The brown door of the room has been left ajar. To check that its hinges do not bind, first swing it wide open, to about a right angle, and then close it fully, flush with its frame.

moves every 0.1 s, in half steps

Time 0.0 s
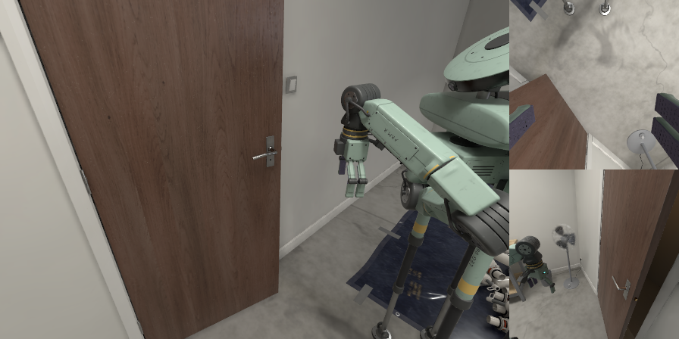C526 R565587415500600500496500400120e608569349

hold
R496498507500498503500e509488503
R489498520500494508500e513476507
R478494543504486518500e507470513
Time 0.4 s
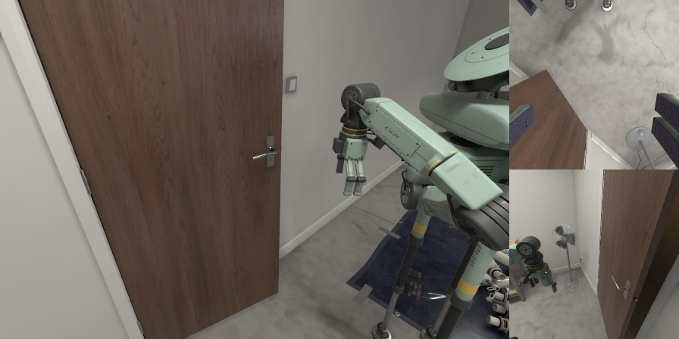C526 R564586418496600500499500400120e609567350

R465490567509478528500e499466518
R453486588517472537500e480474520
R446482604526466539500e469482520
R443478615537462539500e448500519
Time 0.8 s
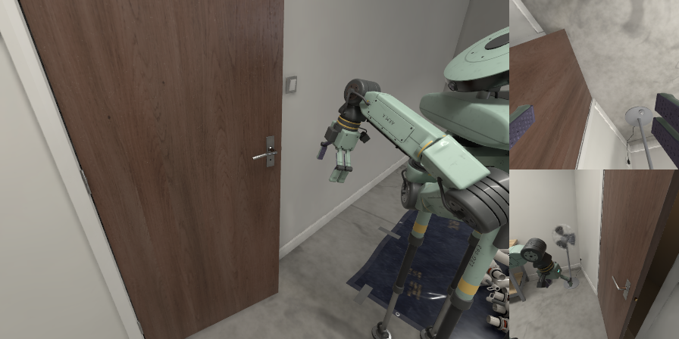C526 R554583437470595510520516403120e606561354

R443476618548460536500e429522518
R446474618558460529500e415540518
R448470619567460523500e427534521
R453468616571462516500e452518517
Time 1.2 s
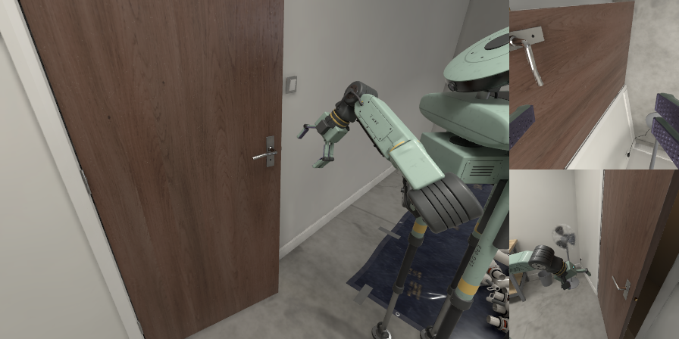C526 R543578462447578533539557428120e591565359

R457466618578464509500
R463466612582466499500e445526525
R466464612586466489500e430536532
R469460609589468481500e431532539
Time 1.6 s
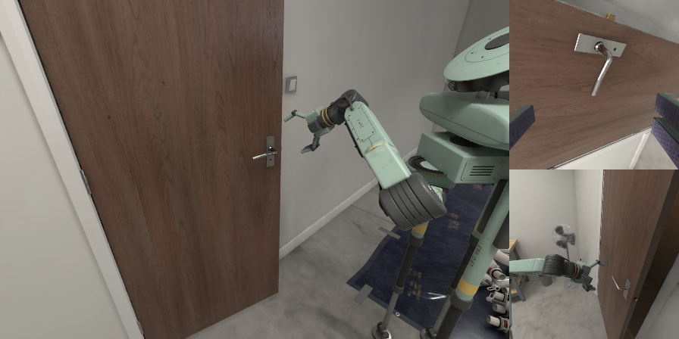C526 R535572483438557554552581474120e580568365

R474458606587472474500
R478458605589474467500
R478458602589474458500
R483458595584478454500
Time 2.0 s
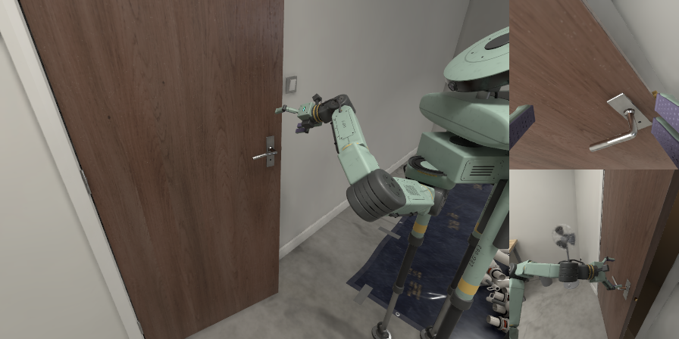C526 R530562507436531570571557540120e567571376

R487458591577480453500
R489466576565484457500
R491472564552486461500
R492478548539490468500
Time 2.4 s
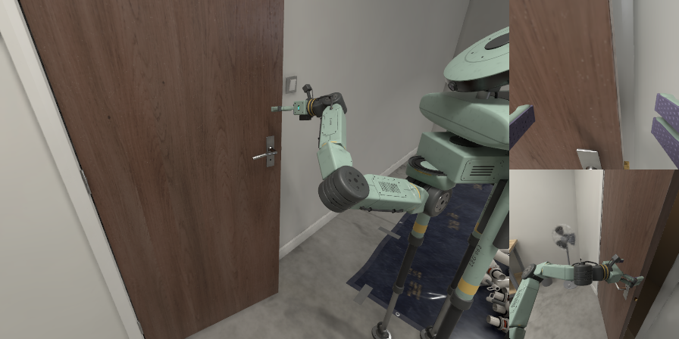C526 R528555522435520573576511564120e554577393

R495484534527492479500
R497492517515496490500
hold
hold
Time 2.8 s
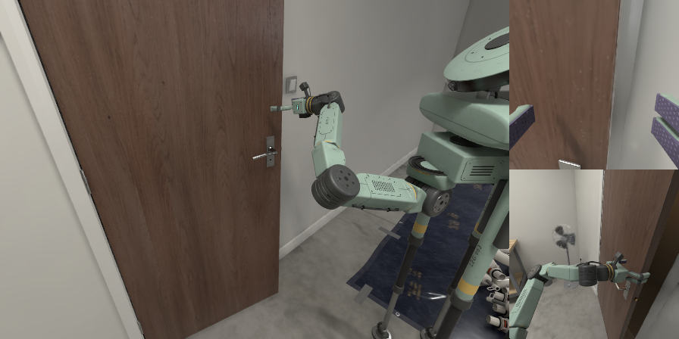C526 R527554525434518573575500567120e551579399

R499500501
R489500509500494500500
R475500517500486500500
R464500529500476500500
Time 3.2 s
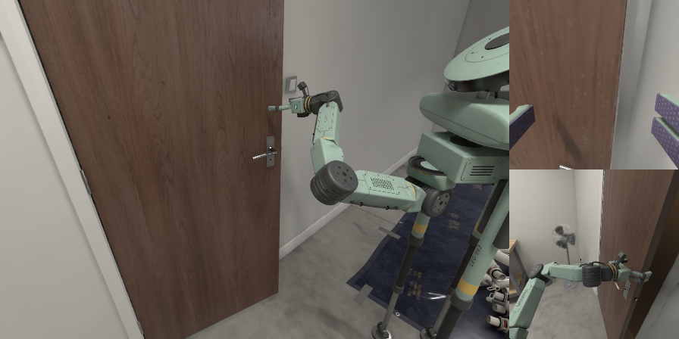C526 R524554528430518569570500571120e551578402

R455502534500468500500
R455500529500464500500
R458500517500464500500
R465498505500468500500
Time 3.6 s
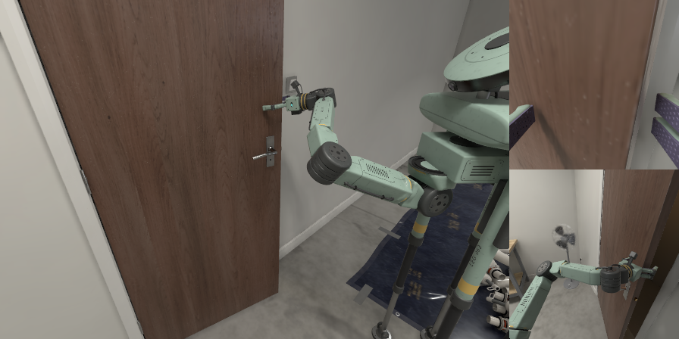C526 R514554533415518550550500586120e550570416

R469500497500476500500
R474500495500484500500
R482500493
R496500493
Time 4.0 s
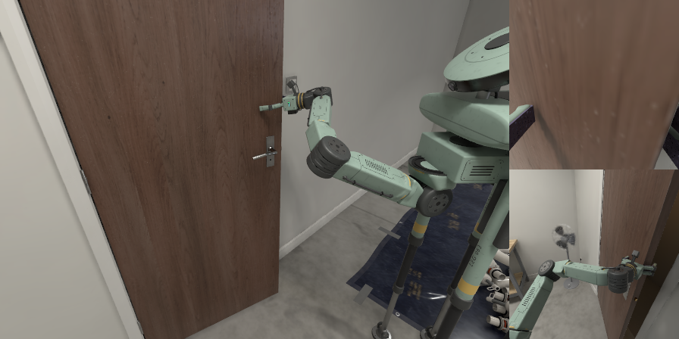C526 R510554532411518541542500591120e551567420

R506500486
R514500474
R521500462
R526498447500502500500
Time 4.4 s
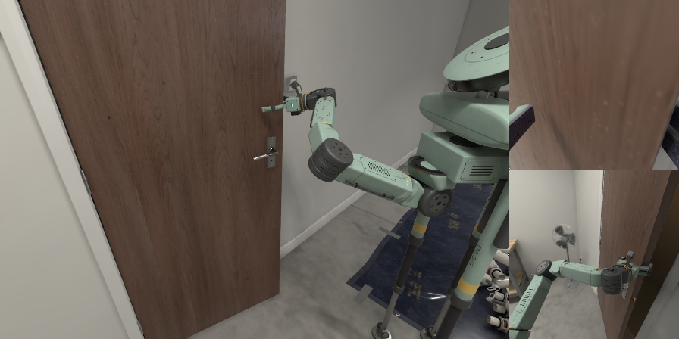C526 R514554526411518542542500591120e551567416

R532498433500504500500
R536500418500504500500
R539500406
R538500395500502500500
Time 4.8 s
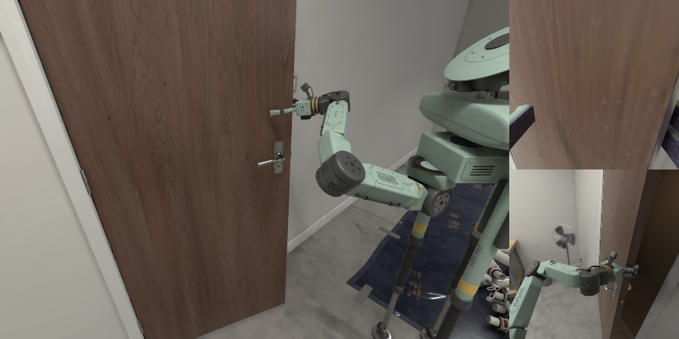C526 R522554509412517544545500589120e554570401

R538500384500502500500
R537500374
R534500371500500500500
R528500371
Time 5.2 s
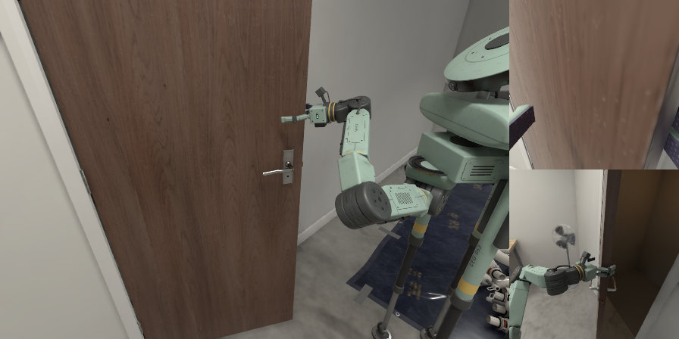C526 R530554483413516546547500588120e562580378

R526500371
R521500372
R518500373500496500500
R514500371
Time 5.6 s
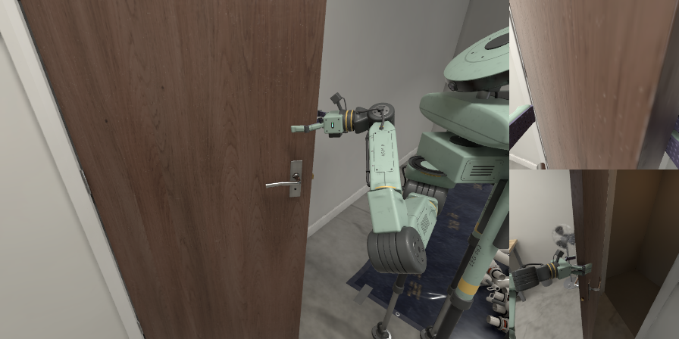C526 R535554460413516546547500588120e575596359

R510500370500494500500
R504500367499492501500
R503500366500492503500
R499500364501492501500
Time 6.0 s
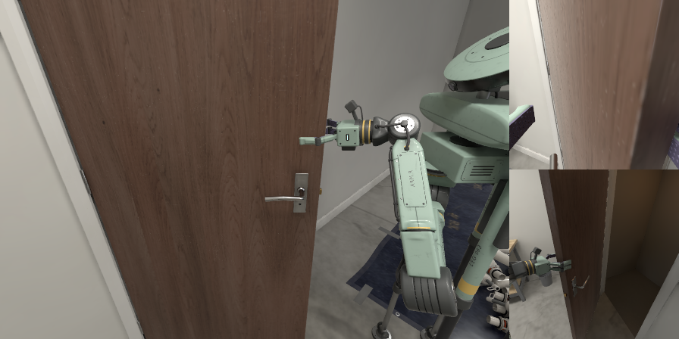C526 R537554430411515543543500590120e591613348

R494500363501490501500
R490500367501488501500
R487500370500488503500
R483500366501488504500e538548501
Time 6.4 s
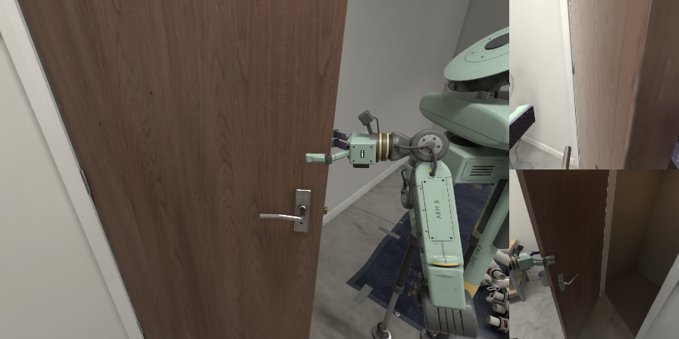C526 R535554405408514537537500593120e603627346

R480500366501488504500e531540503
R472500372501488501500e520528503
R461500377501486501500
R451500387500486503500
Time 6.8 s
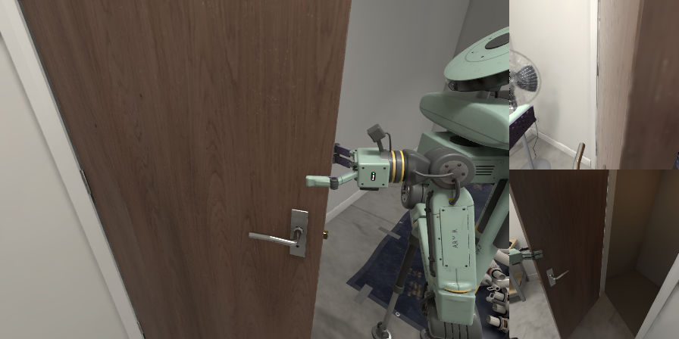C526 R528553376405511529529500596120e608633346

R441502392500486503500
R435500395501486501500
R431502402501486501500
R431498405500484503500
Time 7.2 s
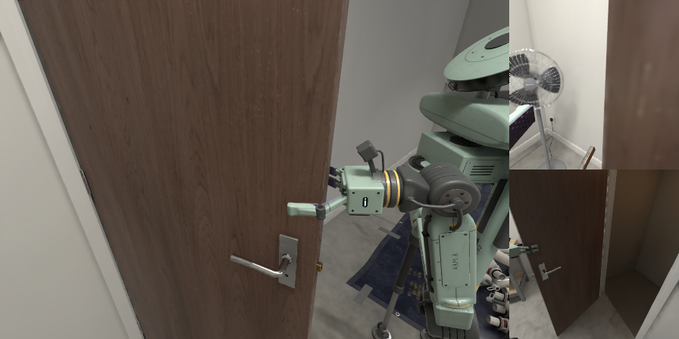C526 R515554354403510521521500598120e606633346

R430500409500484503500
R431500413500486503500
R431500422501486501500
R437498433501486501500
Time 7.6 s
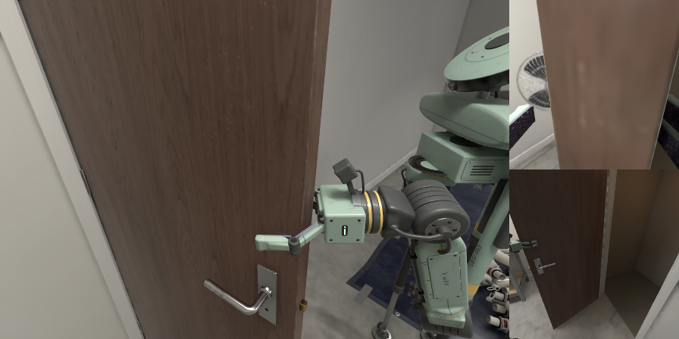C526 R503554338401509513513500599120e602628346

R443498441500488503500
R447500445500488503500
R450498451500488503500e470482507
R454496455499490501500
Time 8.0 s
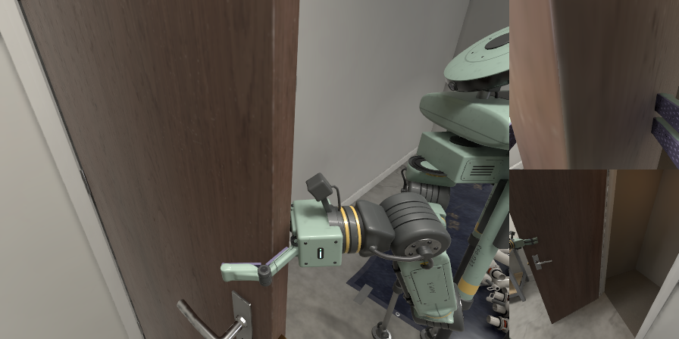C526 R491554325400508505505500600120e597624347

R457496461500492503500
R461498462500492503500
R466498469501494501500
R470498476500494500500
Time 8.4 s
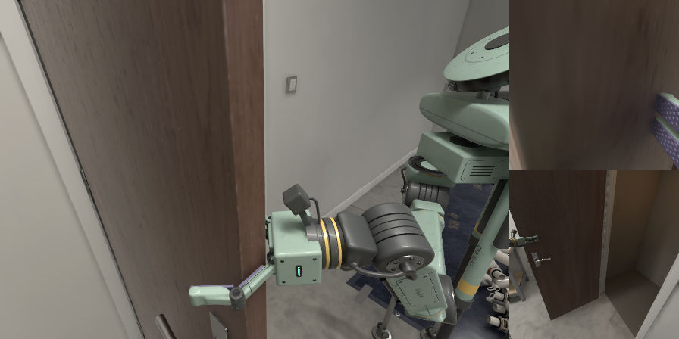C526 R482554317400507500500500600120e593619348

R474498480
R481500485499496501500
R489498489
R493500493
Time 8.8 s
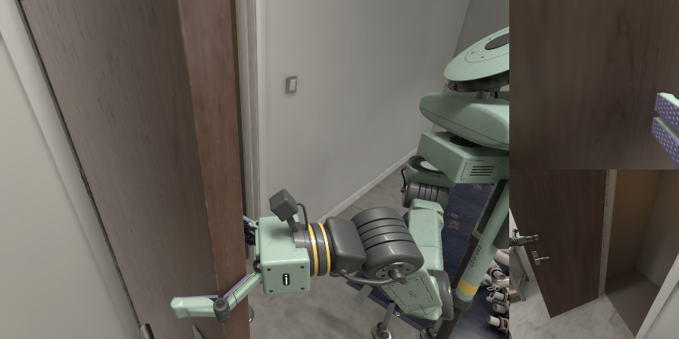C526 R479554314400507498498500600120e591616349

hold
R499500499
hold
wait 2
R511500506
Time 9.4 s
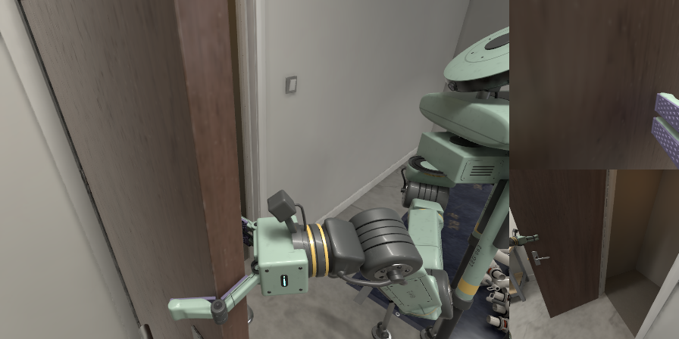C526 R478553313400507498498500600120e590616349

R526500511
R546500525501504499500
R563498542501508499500
R583498567500512500500
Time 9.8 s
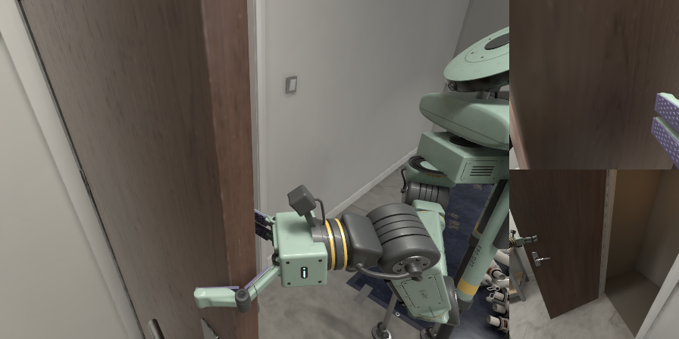C526 R486554318400507501501500600120e595620348

R596498585500512500500
R606498609500516497500e542552497
R609498626500518497500
R606498637500520497500
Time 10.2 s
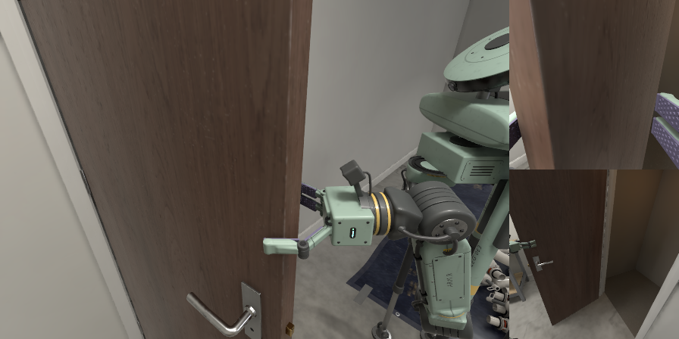C526 R507554339401508511511500599120e604631347

R596498639500518497500
R588500639500520497500
R581500641499520496500
R572500638499520496500
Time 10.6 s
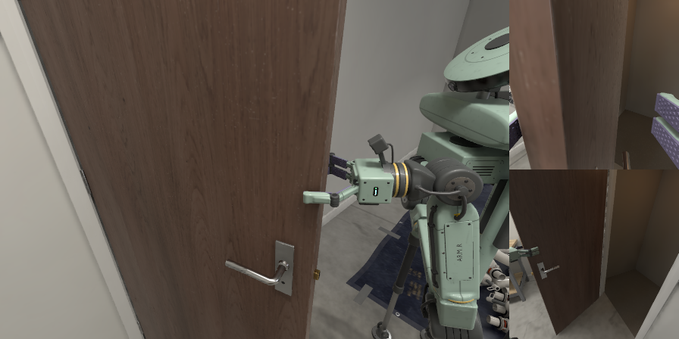C526 R526553368403509523523500597120e609635346

R568500639500520497500
R552500641500518497500e482480499
R538498647499518496500
R520498651499518496500
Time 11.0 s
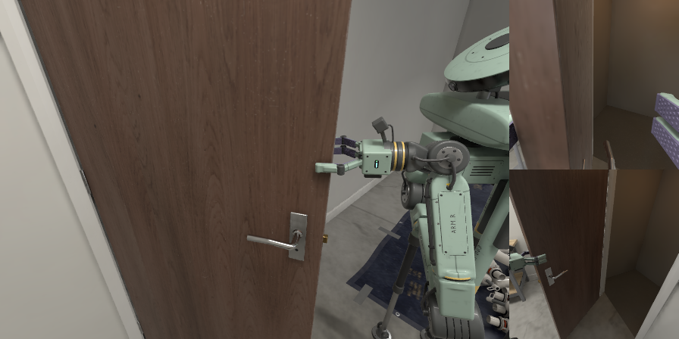C526 R538554397407511534534500594120e607631346

R509500646499516496500
R504500641500516497500
R501498641499514499500
R496500639497512497500e425426522
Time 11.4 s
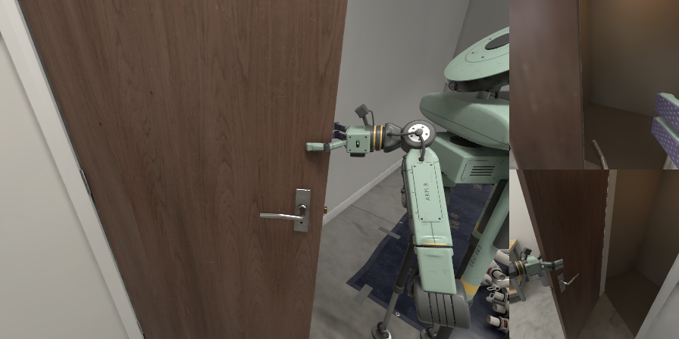C526 R540554426410514542542500591120e596618346

R490500642497512497500
R484500639499512499500
R483500637500510497500
R477500632
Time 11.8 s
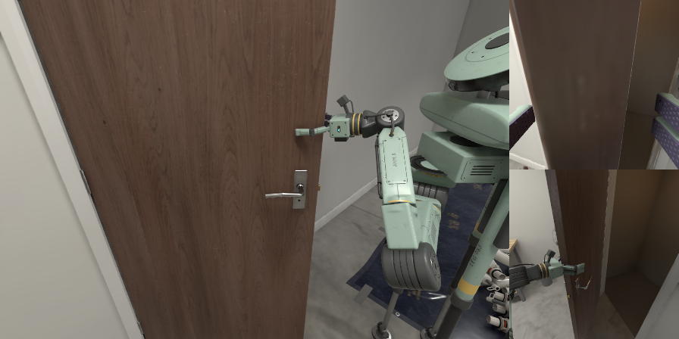C526 R537554455414516548548500588120e579599355

R476498630
R473498630
R469500629500500500500
R462500628499498499500
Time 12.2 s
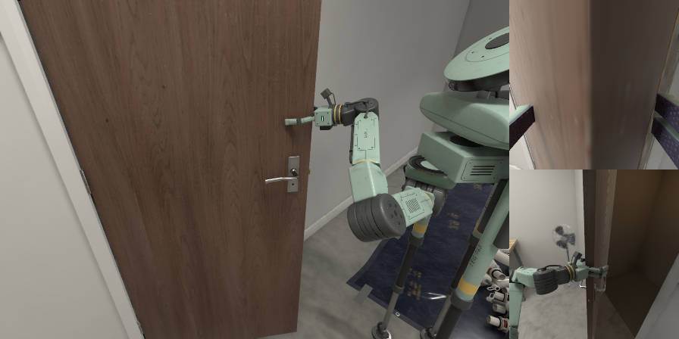C526 R532554482414517548549500587120e565581373

R457500626499496499500
R455500621500494500500
R455500612501494501500
R453498602501494501500e463490609
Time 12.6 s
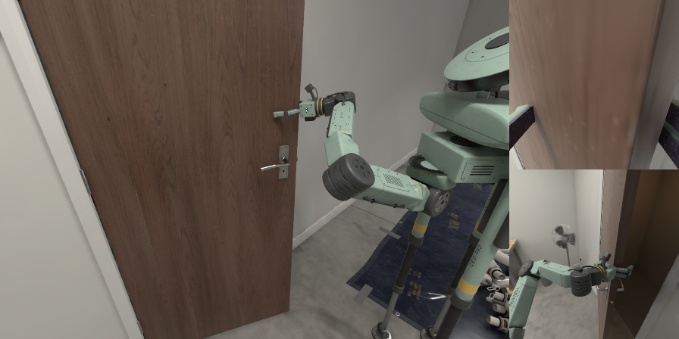C526 R523554508412518544545500590120e556568397

R453500591500494500500e462514608
R454502584500492500500
R458500574500492500500
R462498564500494500500
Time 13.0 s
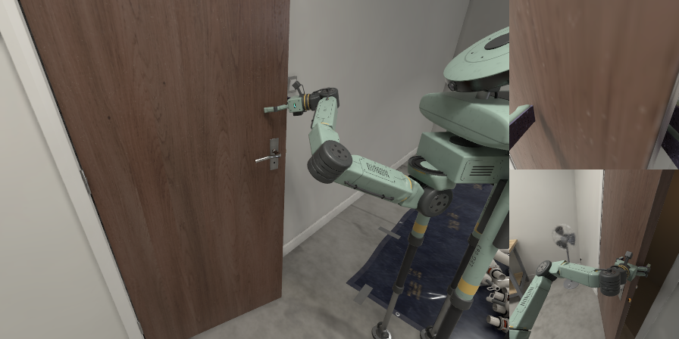C526 R513554526410518539539500592120e551568418

R467500554500494500500
R469502546500494500500
R474502536
R479500524500498500500
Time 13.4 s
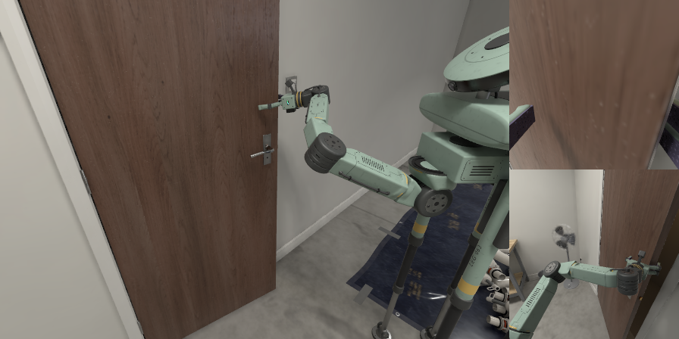C526 R508554537408518535536500593120e550567429

R483500517500498500500
R489500509
R496500504
R507500504500504500500
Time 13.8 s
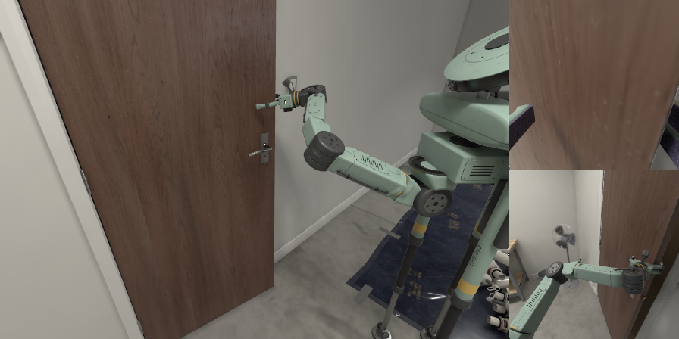C526 R506554540408518534535500594120e551567432

R521500507500510500500
R541500504500522500500
R554502491499532501500
R556510463493542504500
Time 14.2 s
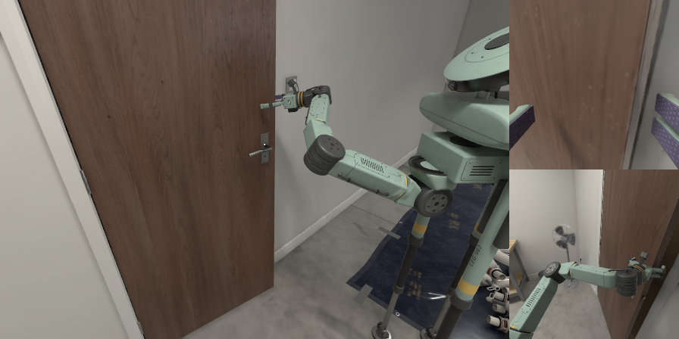C526 R513554540413518547548501588120e550569426

R547522437483546511487
R527548421462538527500
R505576418442526542474
R486604417427522555500
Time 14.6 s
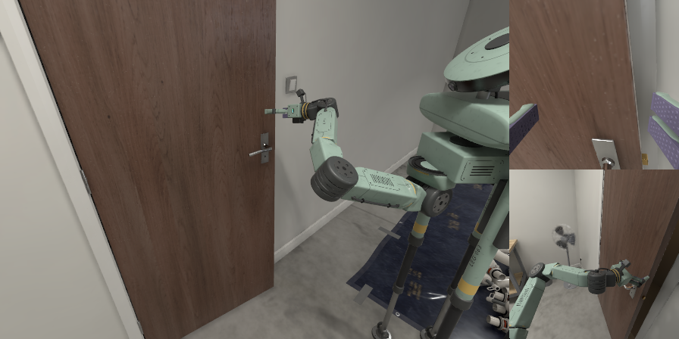C526 R520563525425518564566531569111e552575400

R474616418421522560471e555490386
R467620425420522562500e550500406
R465616435420520562475e536516432
R467606445423520559500e525526449
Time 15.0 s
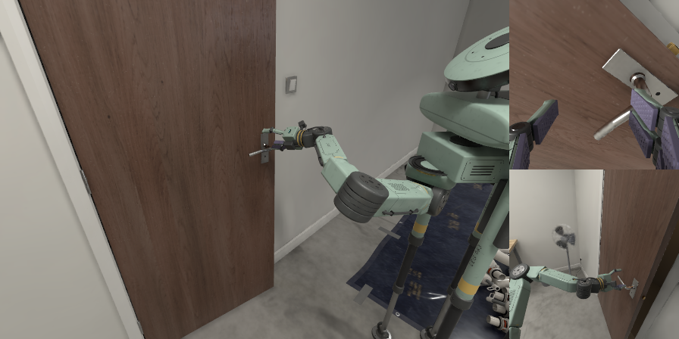C526 R513587510426521564546585525075e561577380

R471584458430518554481e519514463
R481554473444514543500e508516480
R489534483458510532500e506508489
R496514493479506516500
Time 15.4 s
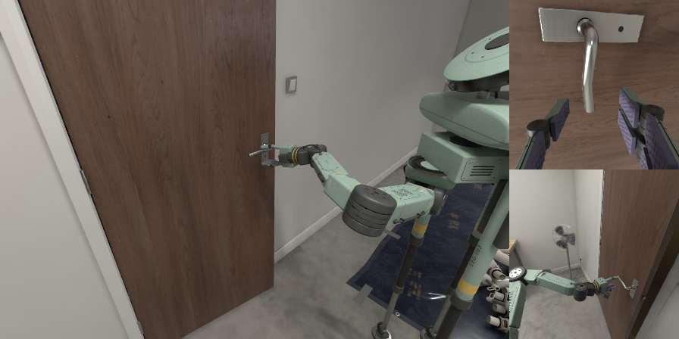C526 R509601503426523563515597482056e564580375

R499504499493502504500
hold
hold
R486494517500498500500
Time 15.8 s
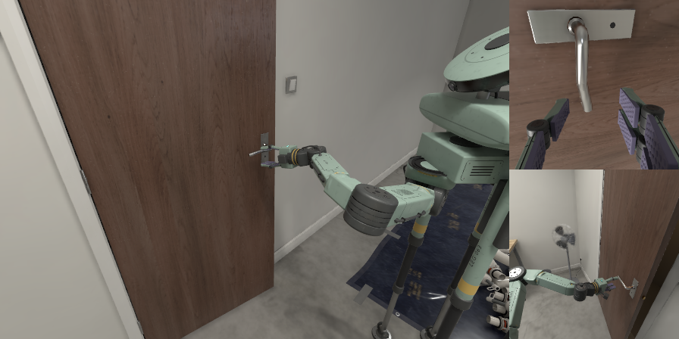C526 R509601503426524563513597479056e564580375

R472490537500496500488
R464494546
R464498540500500500475
R468502527
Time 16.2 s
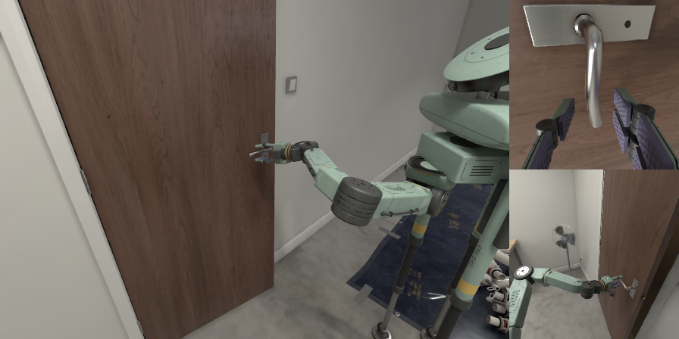C526 R503600510425524561513597479045e559579383

R475506520500500500469
R485506513
R490502507
hold
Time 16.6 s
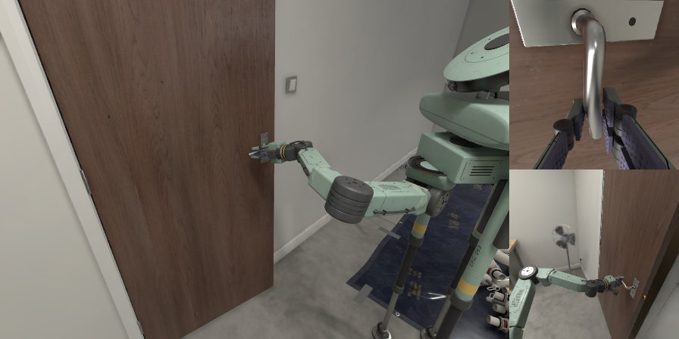C526 R499601514425524562514597479019e556581387

hold
R496502501503500497500
R494506506506498494500
R492516514510498487500e490514510
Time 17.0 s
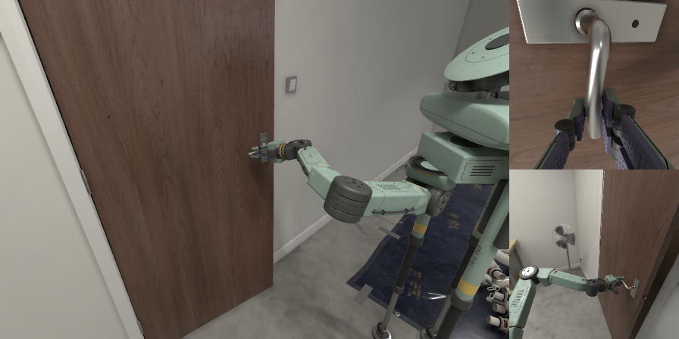C526 R498601515425526562518597481017e555581388

R489526520514498480500
R486534528518496473500
R485534536520496472500
R485534541518496470500
